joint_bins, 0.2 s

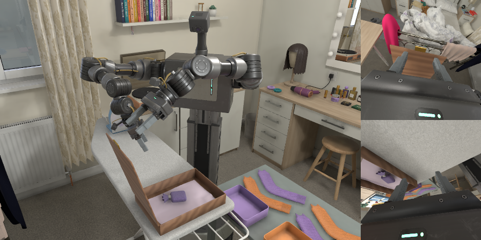R joints 105 34 -105 103 -62 27 -130, 500 -152 1040, -17 37 -91, -91 -41 0, 72. L joints 113 5 -101 58 -39 5 115, 774 -55 1280, 64 -55 -54, -65 -76 0, 65. Torso joints 770. Base. Camera 1491 307 1680, -86 -25 -43, -28 96 0

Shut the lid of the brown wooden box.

128 129 128 129 128 128 128 168 128 127 128 128 128 128 128 151 128 128 128 128
